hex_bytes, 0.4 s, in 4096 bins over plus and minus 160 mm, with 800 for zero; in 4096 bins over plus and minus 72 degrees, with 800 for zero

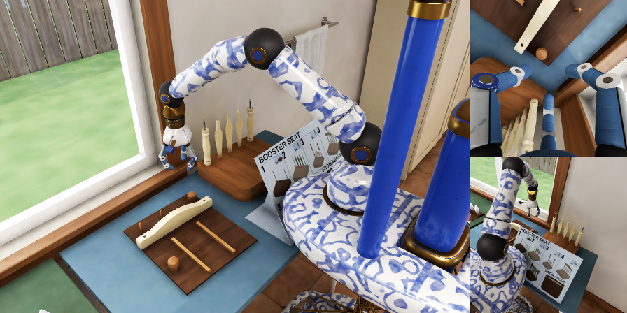R -196 684 995, 0 100 3, -81 -2 58, 55, tips 0 -36 147, 30 18 146, -31 17 147. Base. Camera 867, -2 55 83, 100 3 0

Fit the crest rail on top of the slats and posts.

B5C6C1A6481B8108CF9CD800800800800800800800800800800800800
